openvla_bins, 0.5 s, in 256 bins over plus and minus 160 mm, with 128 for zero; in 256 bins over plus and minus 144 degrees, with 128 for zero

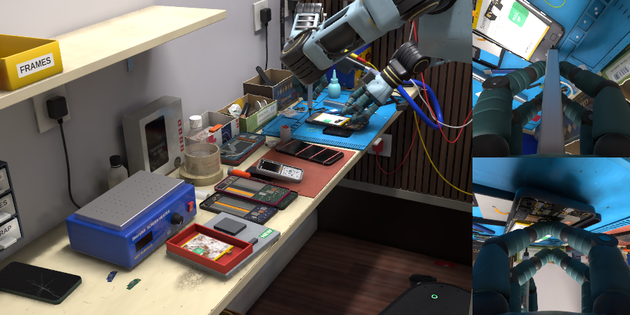R 305 -112 1648, -67 65 36, -7 43 -90, 0, tips 17 -8 127, 19 2 126, -19 5 128, -19 -6 128. L 203 -181 1701, 7 83 55, -100 7 2, 7, tips 19 13 131, 19 -10 131, -19 -5 130, -19 6 130. Base. Camera 645, -5 -91 -42

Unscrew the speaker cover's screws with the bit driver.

128 128 128 128 128 128 0 128 128 128 128 128 128 128 128 128 128 128 128 138 131 118 131 179 151 0 128 128 128 128 128 128 128 128 128 128 128 128 128 128 128
